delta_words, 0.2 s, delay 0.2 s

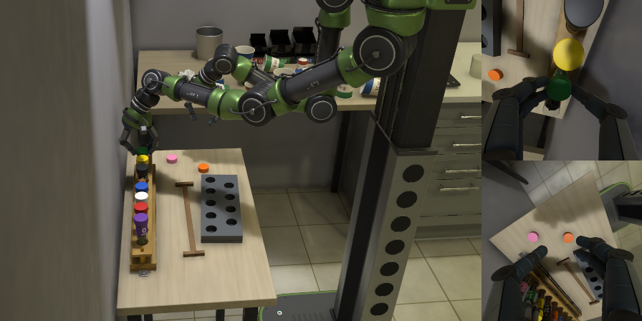R -83 929 1678, 1 100 0, 95 -1 -30, 43, tips 0 -31 146, 12 30 146, -12 30 146. L -270 962 1518, 4 100 2, -95 4 -30, 29, tips 0 21 144, 12 -27 146, -12 -24 146. Base. Camera 1984, 2 54 84, 100 -4 0

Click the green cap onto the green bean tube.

R right 1 down 90 near 45 ccw 10 open 1t500500500i500500500m500500500 L right 6 up 23 near 8 tipaway 0 open 7t500503499i500497500m500497500 B500500500
